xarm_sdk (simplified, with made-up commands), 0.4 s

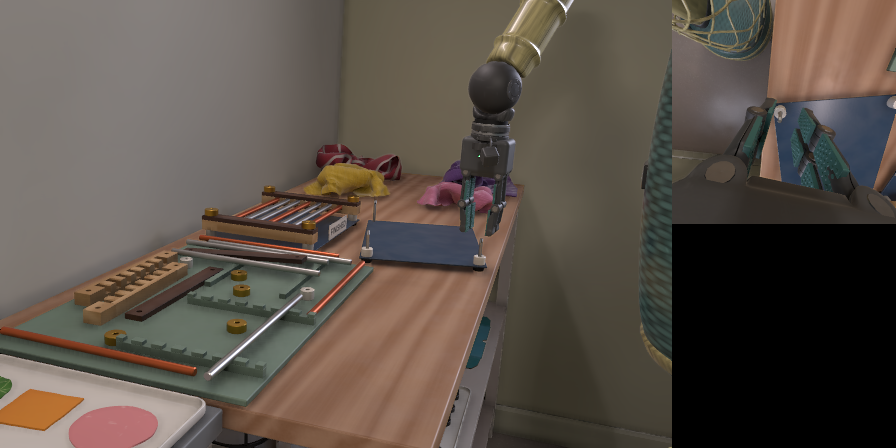R 468 -279 92, 1 0 -100, 100 3 1, 32. Base. Camera 147 862 366, 46 -86 -24, -88 -48 5
arm.set_servo_cartesian([468.0, -278.9, 91.5, 179.5, -0.2, 91.7])
arm.set_gripper_position(243)
base.move(0.0, 0.0, 0.0)

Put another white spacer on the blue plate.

arm.set_servo_cartesian([514.1, -194.5, 106.1, 180.2, -0.1, 94.4])
arm.set_gripper_position(349)
base.move(-0.1, 0.0, 0.0)
